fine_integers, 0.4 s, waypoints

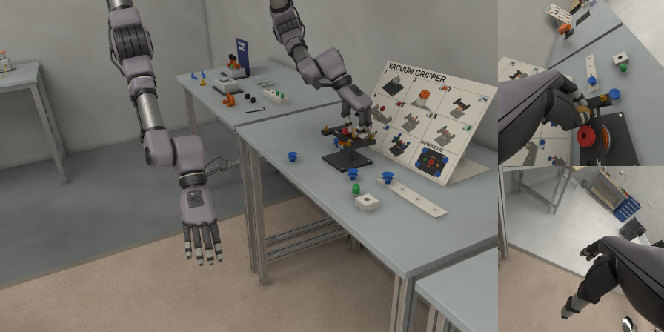R 615 -96 43, 0 0 -100, 100 0 0, 96, tips 15 -12 123, 26 105 124, 5 106 125, -16 106 122, -40 102 103. L 322 413 128, -1 1 -100, -87 -49 1, 11, tips 15 -34 124, 22 -60 124, 5 -61 125, -11 -40 58, -27 -38 54. Base. Camera 1408 -143 640, -87 17 -46, 23 97 -8
61472,-9604,4323,-22214,-22206,21,9600,1505,-1198,12309,2592,10543,12443,500,10620,12530,-1610,10619,12174,-3972,10202,10318,32178,41304,12811,-27129,15834,207,1089,1534,-3432,12394,2160,-5981,12448,500,-6061,12482,-1149,-4032,5821,-2714,-3755,5397,0,0,0

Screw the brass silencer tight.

61531,-9593,4344,-22220,-22210,12,9600,1500,-1193,12310,2592,10539,12445,500,10616,12531,-1610,10615,12175,-3972,10200,10320,32160,41356,12796,-18436,25441,63,0,1639,-4901,11915,2071,-5312,12213,500,-5381,12214,-1143,-4105,5688,-2726,-3909,5133,7,6,0
